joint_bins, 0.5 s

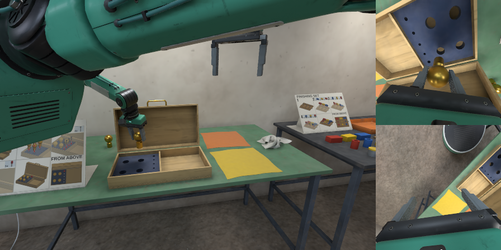R joints 149 83 -128 123 -73 104 -141, 406 -435 477, 0 0 -100, 0 100 0, 110. L joints 82 24 -109 113 58 -77 107, 499 54 165, 26 6 -96, -18 98 1, 48. Torso joints 783. Base. Camera -116 -583 494, 82 48 -30, 50 -87 -2

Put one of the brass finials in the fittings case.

128 128 128 128 128 128 128 255 115 127 118 114 111 143 128 98 128 128 128 128
